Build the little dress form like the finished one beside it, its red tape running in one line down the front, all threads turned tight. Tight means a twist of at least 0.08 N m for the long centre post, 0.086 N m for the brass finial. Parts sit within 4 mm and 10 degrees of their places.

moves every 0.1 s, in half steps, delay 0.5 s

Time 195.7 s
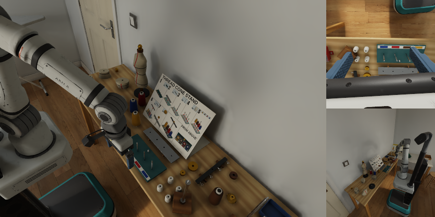C543 R470651349499600500431500573110e393548377

hold
B500500503
B501500509
B503500520
B504500533
R502500502 B505500547
R500500502 B506500559
B508500570
B509500581
B509500590
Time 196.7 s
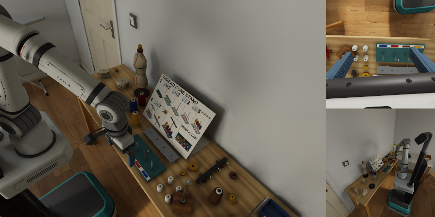C543 R471651353499600500429500571110e394548379

R500500500 B510501599
B511502607
R499500504 B511501612
R500500500500498500500 B511501615
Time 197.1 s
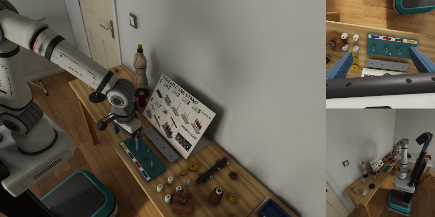C543 R475651371499600500421500561110e395548386

R500500498 B512503616
B512503617
B510502616
B511504612
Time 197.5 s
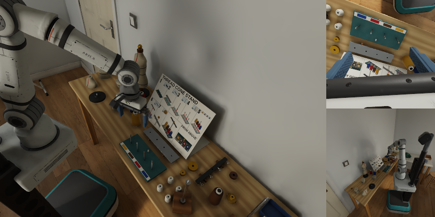C543 R477651400500600499409500542110e395548397

B513507602
B509503592
B508503587
B509508573
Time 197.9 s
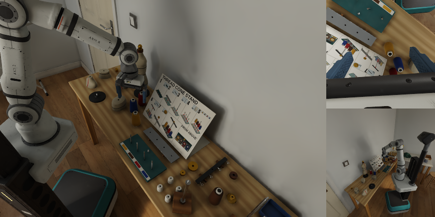C543 R471651433500600499402500517110e392548410

R489498508 B506505562
B503504555
B503507542
R493498505500502500500 B502507533
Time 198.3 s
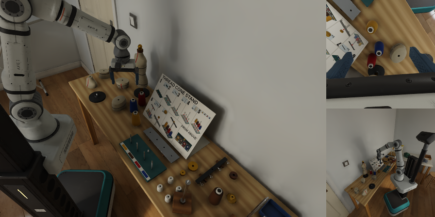C543 R458651461499600500400499494110e386548421

B500506523
B500507514
R498500500 B505508517
B514508530
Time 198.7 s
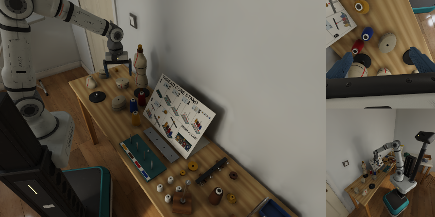C543 R447651477500600499402500480110e382548427

B524508540
B533507548
B539506557
B542505567
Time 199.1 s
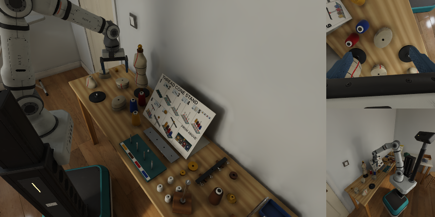C543 R442651484500600500403499476110e380548430

B543506573
B540505575
R500500500 B536506567
B529508550
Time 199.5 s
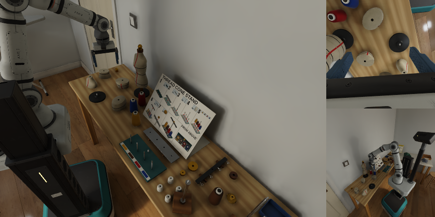C543 R423651507500600499407499462110e369548446

B520509531
R503498496 B508509511
R509498495 B499511497
B494512495
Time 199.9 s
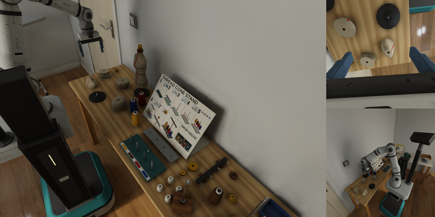C543 R394651536500600499417499444110e354548464

B490511499
B485511503
B480511508
B476510513
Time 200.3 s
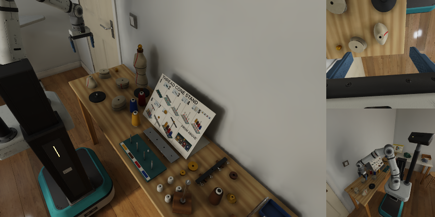C543 R385651543500600499421499439110e350548469

B471509516
B467508518
B464508519
B460507519
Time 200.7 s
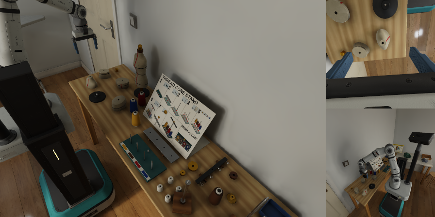C543 R392651537500600499419499442110e354548464

B456506519
B453506519
B451505519
B448504519
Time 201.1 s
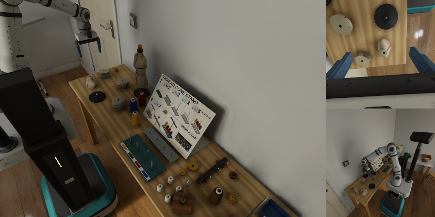C543 R400651525500600499419499442110e362548453

B446503519
B444503519
B443502519
B442501519
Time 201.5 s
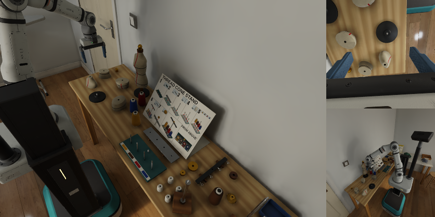C543 R412651509500600499419499442110e374548437

B442500519
B442499519
B443499517
B443498515
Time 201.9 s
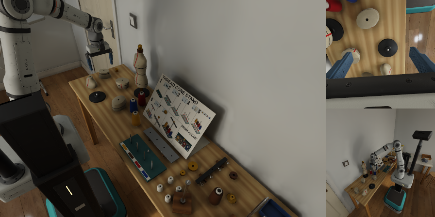C543 R426651490500600499419499442110e388548417

B444498515
B446497513
B448497511
B451497509
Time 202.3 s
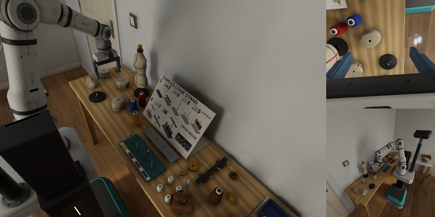C543 R440651470500600499419499441110e402548397

B453497506
B456496504
B459496502
B463496499
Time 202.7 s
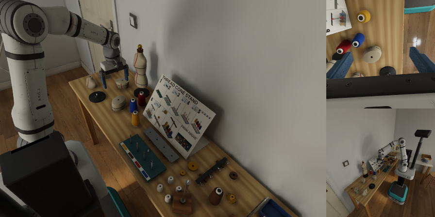C543 R452651451500600499420499440110e416548378

B467497496
B472497494
B476497493
B480497493
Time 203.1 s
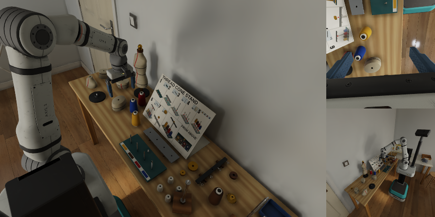C543 R462651437500600499421499439110e427548363

B485497493
B490497493
B494497493
hold
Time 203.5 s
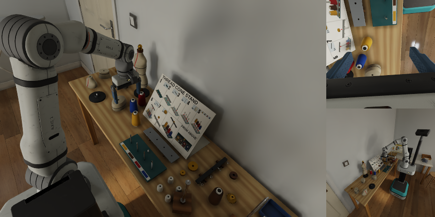C543 R469651427500600499421499438110e434548353

hold
hold
hold
hold
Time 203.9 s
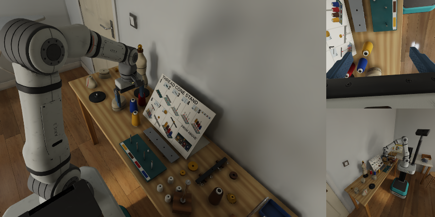C543 R472651423500600499421499438110e437548349

hold
R505498497500494500460 B500500500
R509496491500488500460
R521494479500478500460
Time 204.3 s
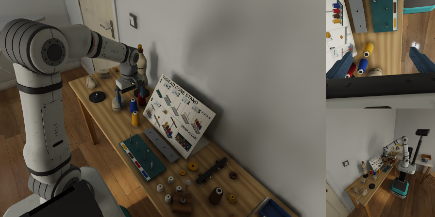C543 R473651423500600499421499439110e438548349

R533490468500470500460
R547486456500464498460
R556482446498464498460
R566476437498466498460
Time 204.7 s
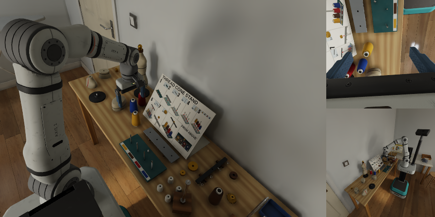C543 R474651422500600499424499435106e438548348

R573474430500470500462
R577474426500476500500
R577474426498482498500
R577474428498488498500
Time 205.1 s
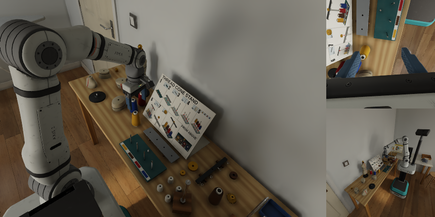C543 R483648413501600499442500419070e438547343

R575474428498492498500
R576476426
R577476426
R577476426500504500500
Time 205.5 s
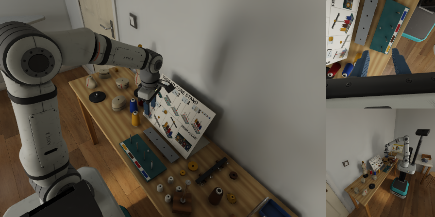C543 R499642398501600499458500409034e439546337

R579476427500506500500
R577478426498508500500
R577480426498512500500
R577480426500514498500
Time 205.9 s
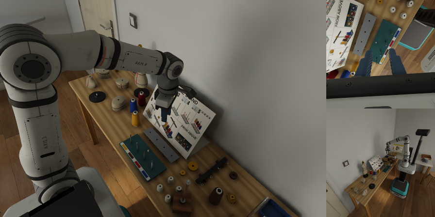C543 R516637382501600499462500408032e442546334

R577480426500514498500
R576482426498514500500
R577484426498516500500
R579486427500518500500
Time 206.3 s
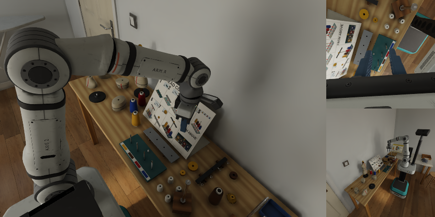C543 R532632366500600499456499410032e449547333

R578488424500518500500
R576490424500518500500
R578492424500518500500
R578496424498516500500
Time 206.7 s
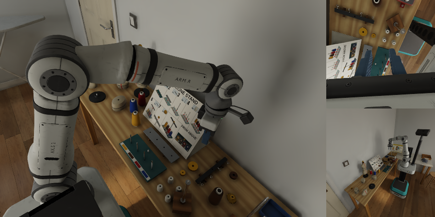C543 R549628350500600499446500416032e459550331

R578502424498514500500
R576508426500514500500
R573516430500512500500
R561526440
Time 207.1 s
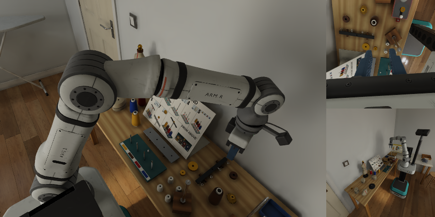C543 R566626333500600500435500424032e474556327

R545534454
R524530473
R512524490
R504512499
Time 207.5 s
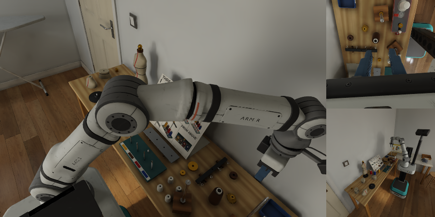C543 R582627317499600500428499431032e490567321

R500504500
hold
hold
hold
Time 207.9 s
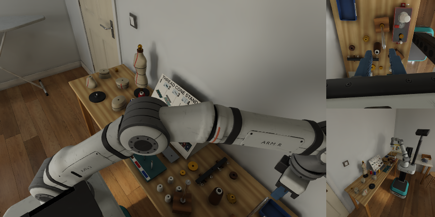C543 R589634310499600500427499431032e497573318

hold
R490512501
R482528501
R482550501
R488566500
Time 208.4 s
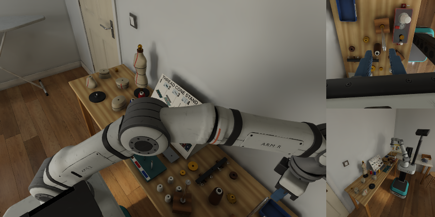C543 R589634310499600499427499431032e496573318

R494568501
R498556500
R500540500
R500526500
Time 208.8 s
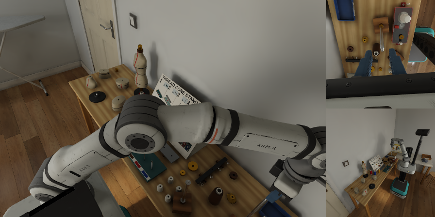C543 R586640310499600499428499431032e494571318

R500514500
hold
hold
hold
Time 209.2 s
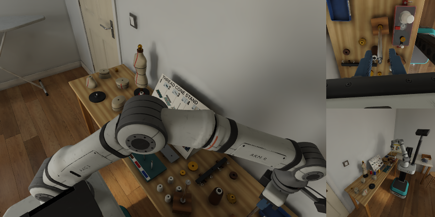C543 R585653310499600499428499431032e495572318

R500498502500500500468
hold
R500500500
hold
R498500500
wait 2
